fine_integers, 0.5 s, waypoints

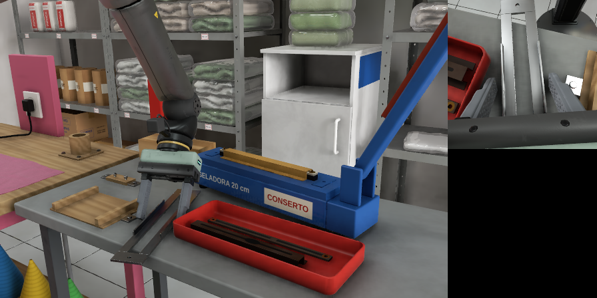R 420 -237 817, -61 -5 -79, -10 100 1, 68. Base. Camera -240 -616 1169, 89 34 -29, 35 -94 -3
41968,-23717,81697,1219,-24763,322,6752,0,0,0

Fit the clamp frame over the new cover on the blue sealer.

41967,-23716,82979,1221,-24768,322,4354,-1,0,-2
